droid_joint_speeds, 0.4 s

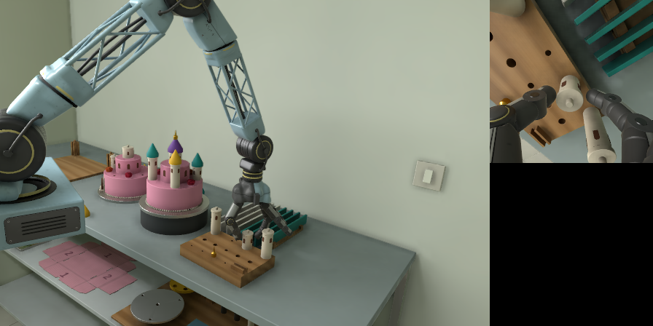R joints 10 42 6 112 -10 26 23, 665 -57 86, 0 0 -100, 94 -34 0, 40, tips 0 -33 176, 30 125 157, 0 30 178, -30 122 159. Torso joints 654. Base. Camera -15 -955 658, 56 78 -29, 82 -57 6

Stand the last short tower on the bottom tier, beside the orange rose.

[0.00, 0.01, 0.00, -0.01, 0.00, -0.01, 0.00, 0.77, 0.000, 0.004, 0.002, 0.000, 0.002, -0.002, 0.000, 0.001, 0.002, 0.000, -0.001, 0.000, 0.000, 0.000, 0.000, 0.000]
